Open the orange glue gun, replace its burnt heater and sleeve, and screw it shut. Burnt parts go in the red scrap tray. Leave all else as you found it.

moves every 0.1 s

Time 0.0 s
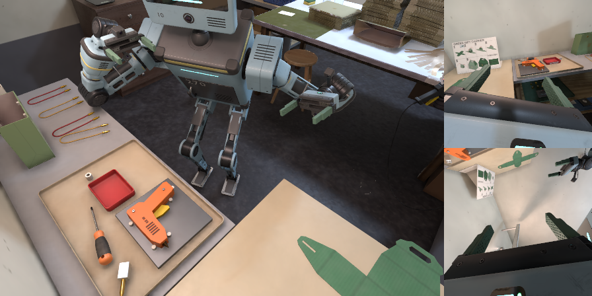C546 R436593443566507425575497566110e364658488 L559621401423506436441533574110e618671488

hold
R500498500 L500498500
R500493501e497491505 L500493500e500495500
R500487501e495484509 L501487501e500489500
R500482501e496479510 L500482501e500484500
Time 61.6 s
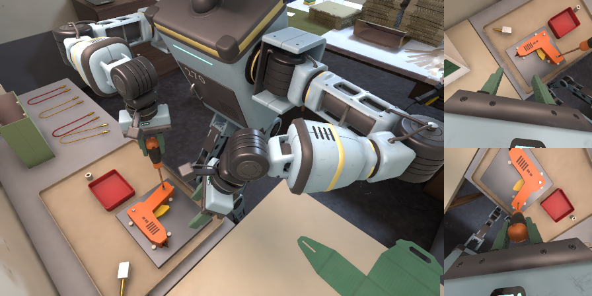C546 R457624368500600500401500486032e404577423 L485630327450587500500500600060e590584332

R499498499501560499500
R499498500500560499500
R499498500500560500500
R499499500500559500500
R500499501501560500500e500493501
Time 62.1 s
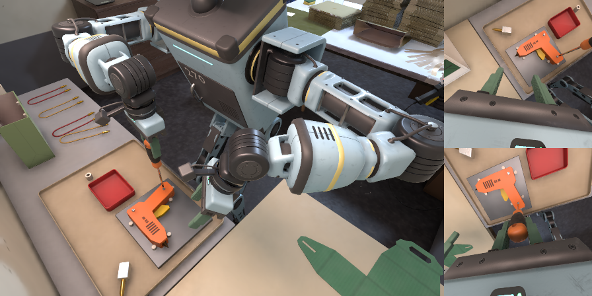C546 R457623368500600500444500583032e403574424 L485630327450587500500500600060e590584332

R500499501501560500500
R500500500500559500500
R500500500500559500500
R499500501500557500500
R499499501500557500500
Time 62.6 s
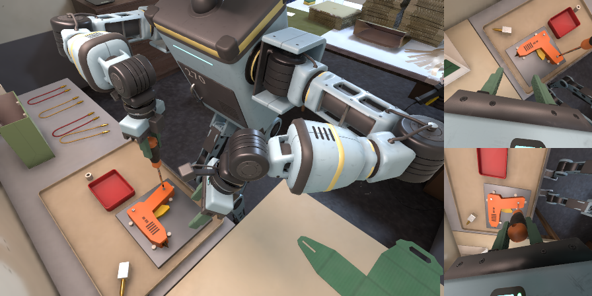C546 R457623368500600500548500588032e403571424 L485630326450587500500500600060e590584332

R500500501500557499500
R501500501501559499500e501489502
R501500501501559500500
R501499500500560500500
R501500500500560500500
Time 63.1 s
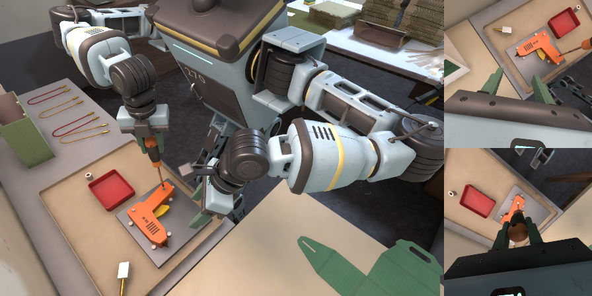C546 R457623369500600500600500497032e404567425 L485630326450587500500500600060e590583332

R500499500501560500500
R501500500501560500500
R501500499500560500500
R501499499500552500500
R500499500500530499500
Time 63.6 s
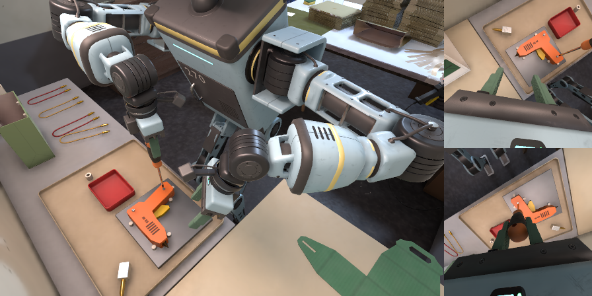C546 R457623368500600500545500411032e405562425 L485630326450587500500500600060e590583332

R500499500500510499500
R499500500
hold
R500501500
R500504501
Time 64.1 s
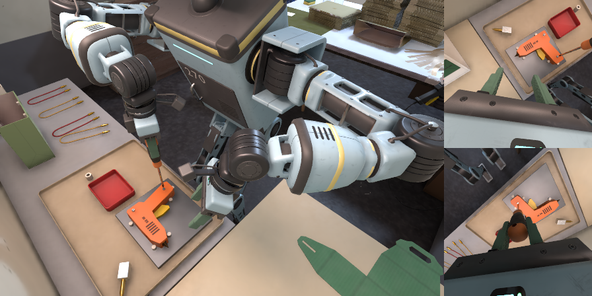C546 R457623368500600500537500407032e405562426 L485630326450587500500500600060e590583332

R500507501
R500508500
R500507500500493501500
R500504501500471501500
R499503500500450500500
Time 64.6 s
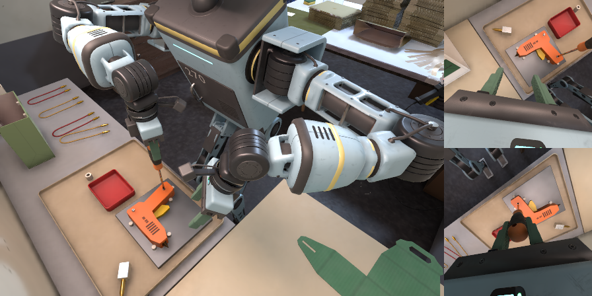C546 R457626369500600500553500415032e405564425 L485630327450587500500500600060e590583332

R498503500500441500500
R499503500500440500500
R499503500499440500500
R499503500499439500500
R499503500500439500500e498507500
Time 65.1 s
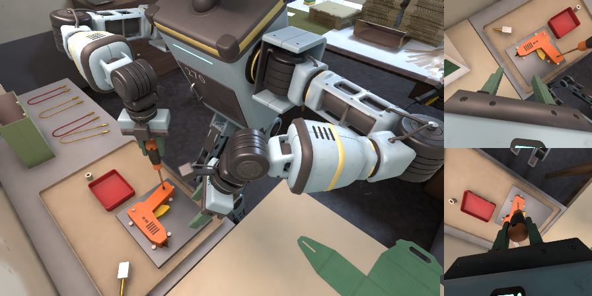C546 R457626369500600500600500509032e403569425 L485630327450587500500500600060e590583332

R499503500500440500500
R500503500500440501500
R500503500500442501500
R500503499500443500500
R500503499500442500500
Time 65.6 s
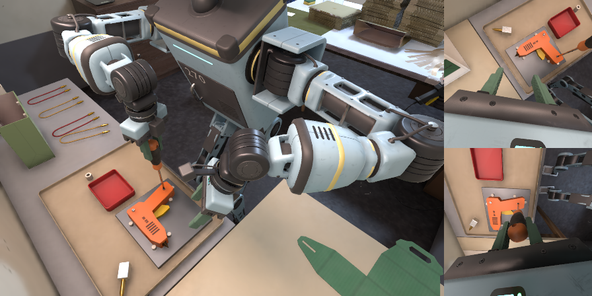C546 R457626368500600500538500592032e403572424 L485630327450587500500500600060e590583332

R500503500500440500500
R500503500500440500500e499505500
R500503500500441500500
R500503500500442500500
R501503500500441500500
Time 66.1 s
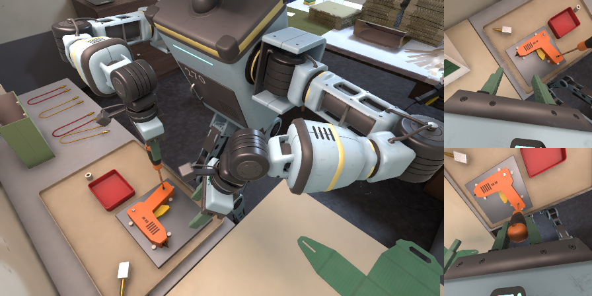C546 R457626368500600500436500577032e403575424 L485630327450587500500500600060e590584332

R501503500500440500500
R501503500500440500500e501503499
R501503500500440500500
R501503501500439500500
R500503501500443500500
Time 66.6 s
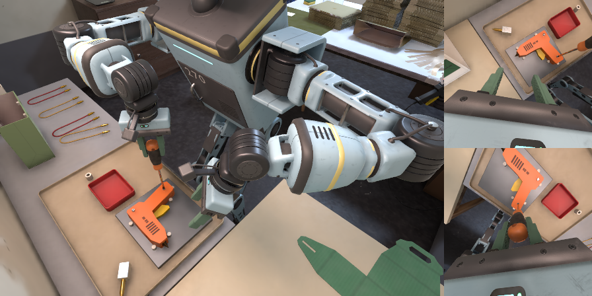C546 R457626368500600500403500476032e403577423 L485630327450587500500500600060e590583332

R500500501500461500500
R500496500501487500500
R500494500501519500500
R500495500500545500500
R500497500500557500500
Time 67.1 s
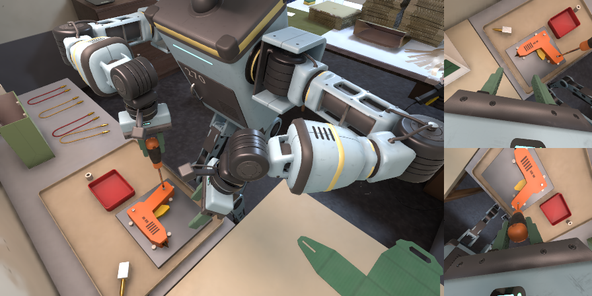C546 R457624368500600500403500475032e404576423 L485630326450587500500500600060e590583332

R499498500500560499500
R499498499500560499500e500492501
R499498500501559500500
R499498500501560500500
R500499500500560500500
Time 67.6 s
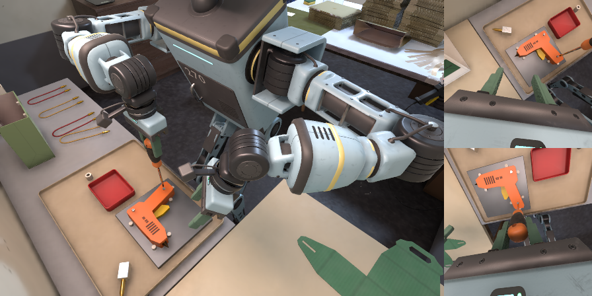C546 R457623368500600500435500576032e404573424 L485630326450587500500500600060e590583332

R499500500500560500500
R500500501500560499500
R500500501500559499500
R500499501501559500500e501491501
R500499500501560500500
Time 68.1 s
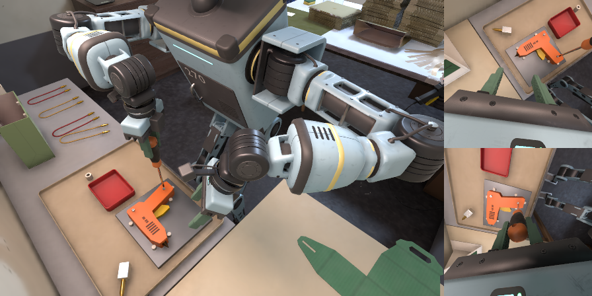C546 R457623369500600500540500592032e403570425 L485630326450587500500500600060e590583332

R500500500500561500500
R500500501500560500500
R500500501501559500500
R500499500501559500500
R501499500500560500500e502488502
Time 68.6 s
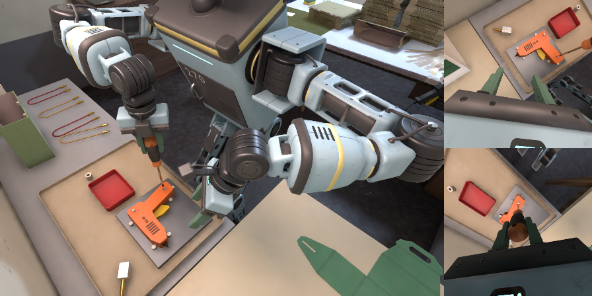C546 R457623369500600500600500504032e404566425 L485630326450587500500500600060e590583332

R501500500500560500500
R501500500500560499500
R500500500500560499500
R500499500501557500500
R500499500501537500500
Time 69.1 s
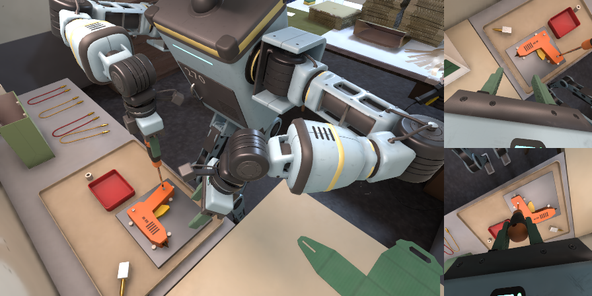C546 R457623369500600500548500412032e405560426 L485630326450587500500500600060e590583332

R501499499500514500500
R500500500
hold
hold
hold
R500503500
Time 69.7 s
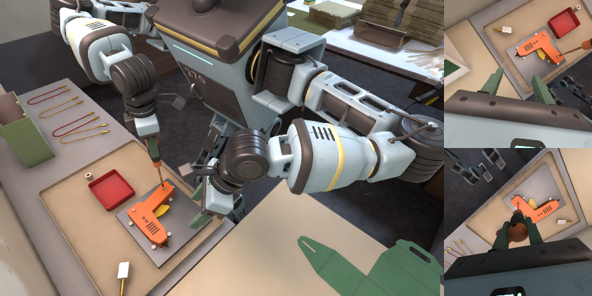C546 R457623369500600500537500407032e406559426 L485630326450587500500500600060e590583332

R500507500
R500508500
R500507500500496500500
R500504500500475500500e499504499
R499503500500453500500e498507499
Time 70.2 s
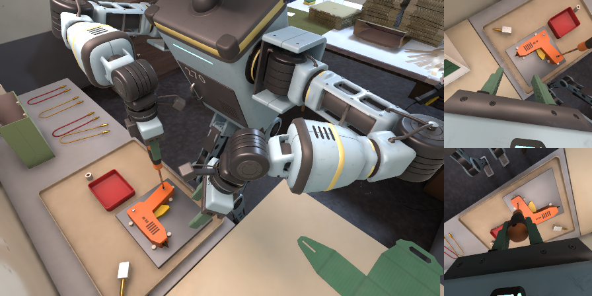C546 R457626369500600500559500419032e406561425 L485630327450586500500500600060e590583332

R499503500500442500500
R499503500499440500500
R499503500499440500500
R499503500499440500500
R500503500499440500500
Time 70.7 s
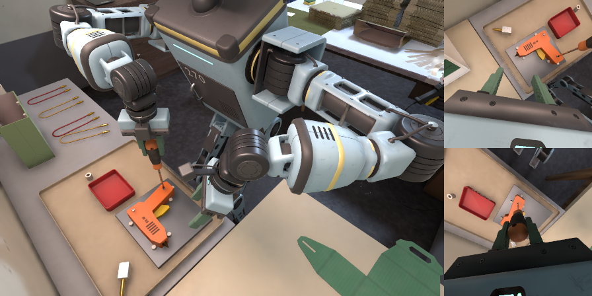C546 R457626369500600500599500517032e404566425 L485630327450587500500500600060e590583332

R500503499500440500500
R500503499500440500500e500508498
R500503499499440500500
R500503500499440500500
R500503500500440500500
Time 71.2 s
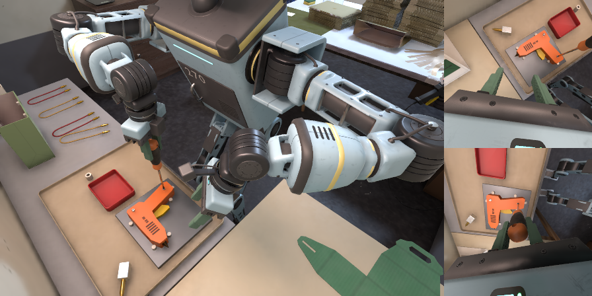C546 R457626368500600500528500596032e403570424 L485630327450587500500500600060e590583332

R500503499500439500500
R500503499500440500500
R500503500500440500500e500505499
R500503500500439500500
R501503500500439500500
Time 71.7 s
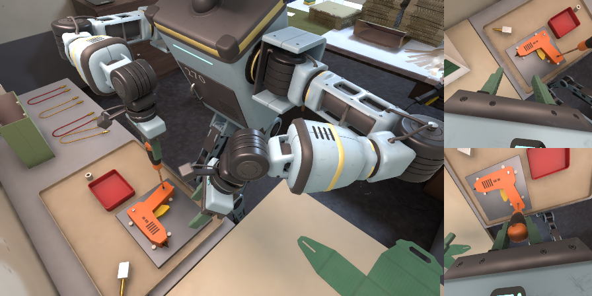C546 R457625368500600500426500567032e403573424 L485630327450587500500500600060e590583332

R501503500500440500500
R501503500500440500500
R501503500500440500500
R501503500500440500500
R500502501500444500500e500501500
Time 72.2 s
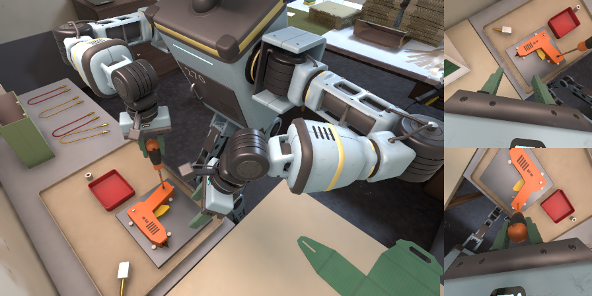C546 R457625368500600500407500463032e404576423 L485630327450587500500500600060e590583332

R500499501500464500500
R500495500500491500500
R500494500501522500500
R500495500501547500500
R499498500500558500500
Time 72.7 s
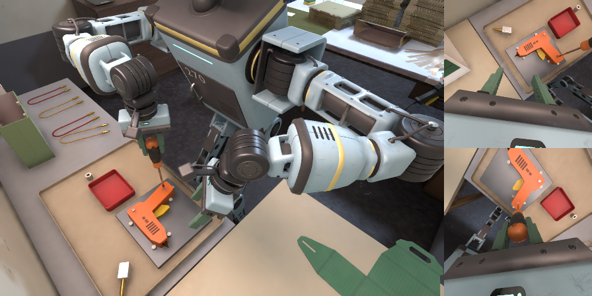C546 R457624368500600500401500489032e404574423 L485630326450587500500500600060e590583332

R499498499500560500500
R499498500500559499500
R500498500500559499500
R500498500500560500500
R499499500501560500500e501490501
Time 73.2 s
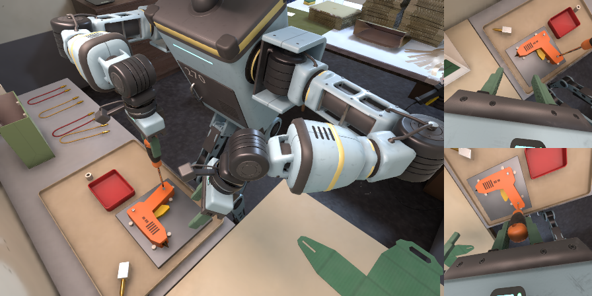C546 R457623368500600500446500584032e403572424 L485630326450587500500500600060e590583332

R499500500501560500500
R500500501500559500500
R500500501500560500500
R500499501500560499500
R500499500500560499500
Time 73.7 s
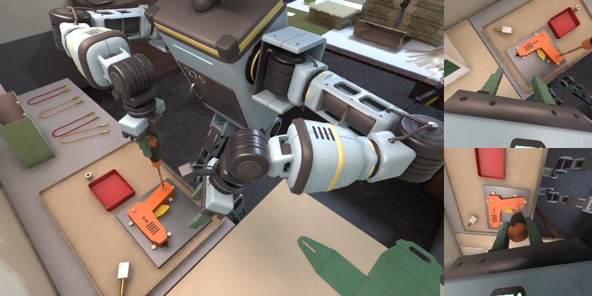C546 R457623369500600500552500585032e404568425 L485630326450587500500500600060e590583332

R500500500501560500500
R500500500501560500500e503488501
R501499500500559500500
R501499501500559500500
R501500501500560500500
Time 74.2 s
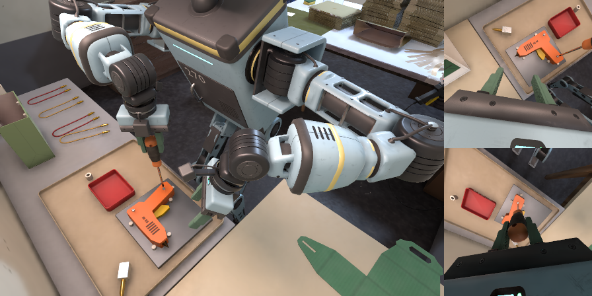C546 R457623369500600500600500490032e405562426 L485630326450587500500500600060e590583332

R500500500501560500500
R500499499501559499500
R500500499500560499500
R500499500500556500500
R500500500500535500500
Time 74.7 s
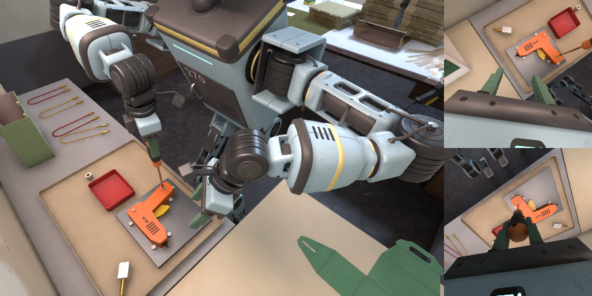C546 R457623369500600500541500409032e406557426 L485630326450587500500500600060e590583332

R501499500500513500500
R500500500
hold
R500501500
R500503501e501498500
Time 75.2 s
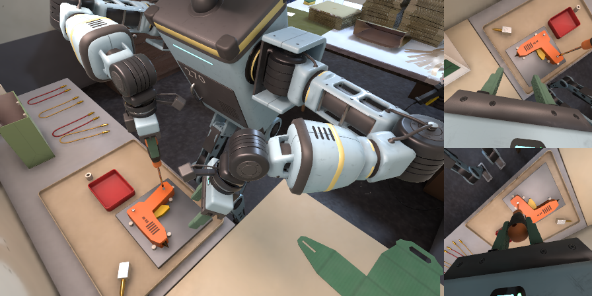C546 R457623369500600500537500407032e407557426 L485630326450587500500500600060e590583332

R500506501
R500507501
R500508500500496500500
R500504500500476500500
R499502501500453500500
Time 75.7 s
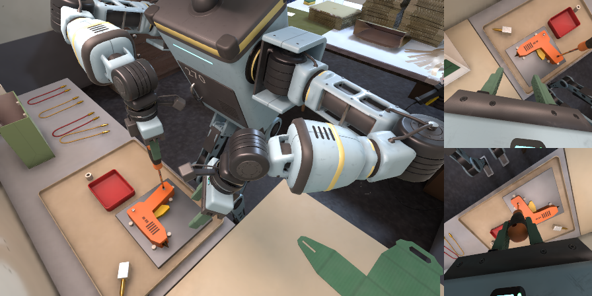C546 R457626369500600500558500419032e406558426 L485630327450587500500500600060e590583332

R499502501500442500500
R498502500500440500500
R498502500500440500500
R498502500500440501500e498508499
R499502500499440501500
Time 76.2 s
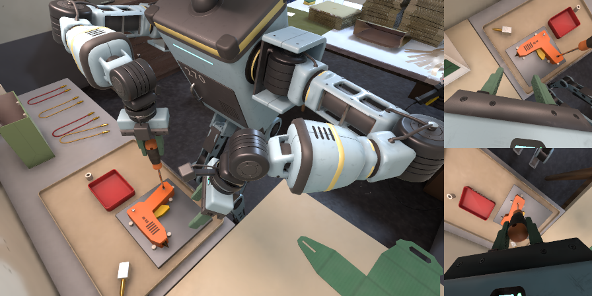C546 R457625369500600500599500516032e404564425 L485630327450587500500500600060e590583332

R499502500500439501500
R498502499500439501500
R499502499500439501500
R499503499499441501500
R499503499499442501500
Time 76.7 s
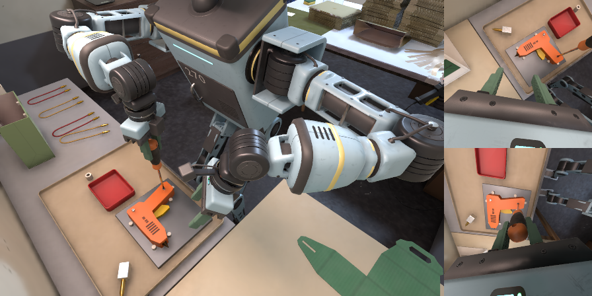C546 R457625368500600500530500596032e403569425 L485630327450587500500500600060e590583332

R499503498500442501500e500505499
R500503498500440501500
R500503499499440501500
R500503499499439500500
R500503499499439500500
